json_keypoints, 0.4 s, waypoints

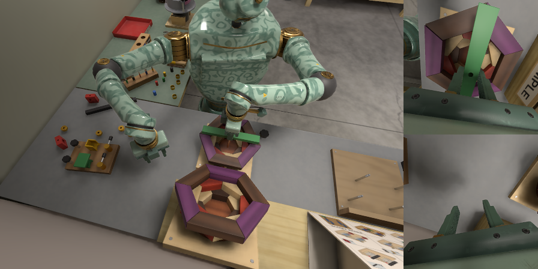R 561 -319 141, -1 -1 -100, -38 92 0, 50. L 484 -37 156, 0 0 -100, 96 -27 0, 29. Base. Camera 852 -160 790, -50 2 -87, 4 100 -1
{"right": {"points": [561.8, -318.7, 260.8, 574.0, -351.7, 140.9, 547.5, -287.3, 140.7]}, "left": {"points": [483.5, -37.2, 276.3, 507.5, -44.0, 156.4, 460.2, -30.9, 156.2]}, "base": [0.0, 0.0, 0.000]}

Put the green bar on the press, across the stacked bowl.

{"right": {"points": [561.7, -318.7, 260.9, 573.8, -351.7, 141.0, 547.4, -287.3, 140.8]}, "left": {"points": [483.8, -37.1, 271.0, 494.5, -40.2, 151.1, 474.2, -34.6, 151.0]}, "base": [-0.1, 0.1, 0.000]}
